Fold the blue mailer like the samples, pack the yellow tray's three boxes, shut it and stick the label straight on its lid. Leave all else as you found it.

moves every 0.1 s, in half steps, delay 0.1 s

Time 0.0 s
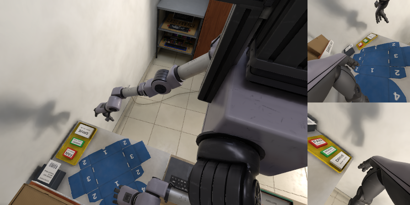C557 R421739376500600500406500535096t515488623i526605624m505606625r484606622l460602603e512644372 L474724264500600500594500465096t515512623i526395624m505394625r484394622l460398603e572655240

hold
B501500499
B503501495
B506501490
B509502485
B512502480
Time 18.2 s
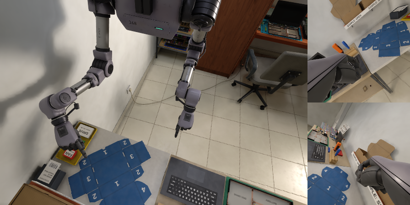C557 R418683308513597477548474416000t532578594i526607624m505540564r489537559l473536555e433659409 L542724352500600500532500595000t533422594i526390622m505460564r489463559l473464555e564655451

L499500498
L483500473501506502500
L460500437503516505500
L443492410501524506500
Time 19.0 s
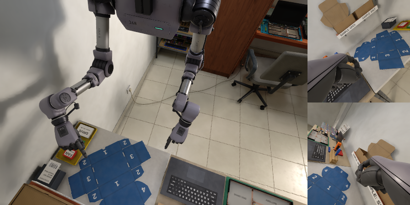C557 R418683309513597478548474416000t532578594i526607624m505540564r489537559l473536555e433659409 L528721330494600502553502585000t533422594i526390622m505460564r489463559l473464555e559664430

L443456418495532507500
L445450423493532508500
L445442423493532508500
L448436428491532509500
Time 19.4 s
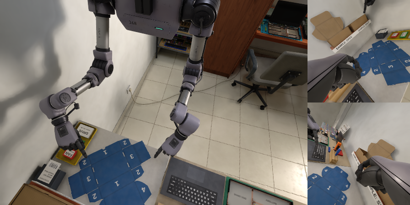C557 R418683308513597477548474416000t532578594i526607624m505540564r489537559l473536555e433659409 L516712313489599500570508571000t533422594i526390622m505460564r489463559l473464555e555667410

L449430430491534509500
L453428437489534509500
L454422438489534509500
L457418444486534508500
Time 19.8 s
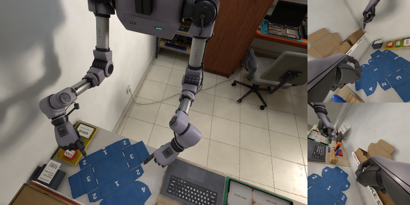C557 R418683308513597477548474416000t532578594i526607624m505540564r489537559l473536555e433659409 L505697299483598496584517551000t533422594i526390622m505460564r489463559l473464555e552665391

L462416448486532508500
L474440466490524506500
L489472485
L497496499
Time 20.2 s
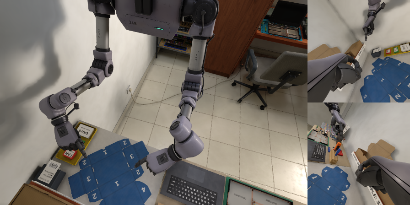C557 R418683308513597477548474416000t532578594i526607624m505540564r489537559l473536555e433659409 L498683289478597492592524532000t533422594i526390622m505460564r489463559l473464555e549661376

hold
hold
hold
L500502500
R500506500 L500506500
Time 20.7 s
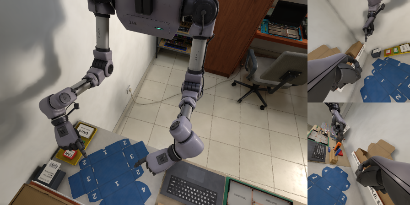C557 R418683308513597478548474416000t532578594i526607624m505540564r489537559l473536555e433659409 L498683289477597492592524532000t533422594i526390622m505460564r489463559l473464555e548660375

R500514500e500514500 L500514500e500514500
R500524500e502526499 L500524500e500526500
R500532500e501536497 L500532500e500536500
R500538500e500540500 L500538500e500540500
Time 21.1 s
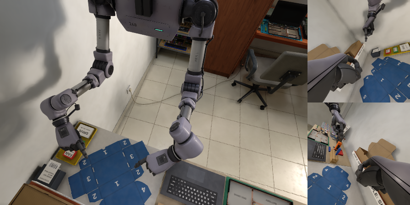C557 R418686308513597478548474416000t532578594i526607624m505540564r489537559l473536555e433661409 L498686289477597492592524532000t533422594i526390622m505460564r489463559l473464555e548663375

R500548500e500544500 L500548500e501544502
R501556502e501546502 L501556502e499546503
R500552500e501544502 L500552500e499544503
R500546500e500542500 L500546500e500542500
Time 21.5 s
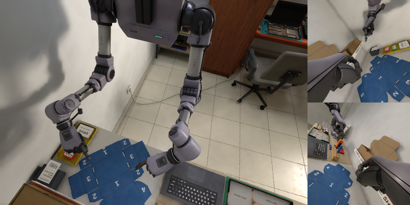C557 R418696308513597478548474416000t532578594i526607624m505540564r489537559l473536555e433670409 L498696289477597492592524532000t533422594i526390622m505460564r489463559l473464555e548672375

R499542498e500542500 L500542500e500542500
R500538500e499542498 L500540500e500542500
R500540500e500542500 L500540500e500542500
R500544500e500544500 L500544500e500544500
